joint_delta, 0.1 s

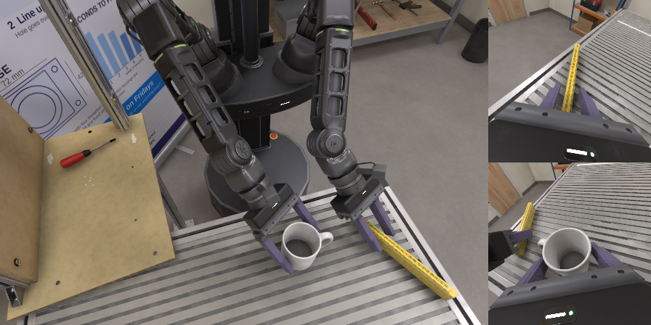R joints 3 32 6 100 32 9 111, 696 -96 949, 64 40 -66, 53 -85 0, 94. L joints -39 52 -24 88 107 -36 105, 717 93 925, 68 34 -65, 44 -90 0, 42. Torso joints 529. Camera 873 -242 1581, -57 11 -82, 27 96 -5

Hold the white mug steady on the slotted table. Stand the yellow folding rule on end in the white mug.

L505506499494497505501500
